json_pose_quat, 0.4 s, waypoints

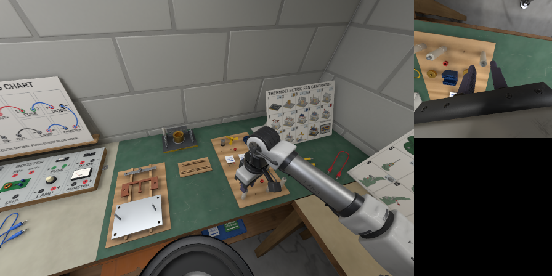R 504 -198 93, 0 0 -100, -47 88 0, 30. Base. Camera 252 -12 594, 72 -11 -69, -15 -99 0
{"arm": {"position": [0.504, -0.198, 0.093], "rotation": [0.002, 0.240, -0.971, 0.000], "gripper": 0.030}, "base": [0.000, 0.000, 0.000]}

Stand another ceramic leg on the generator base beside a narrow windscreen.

{"arm": {"position": [0.504, -0.197, 0.071], "rotation": [0.001, 0.240, -0.971, 0.001]}}
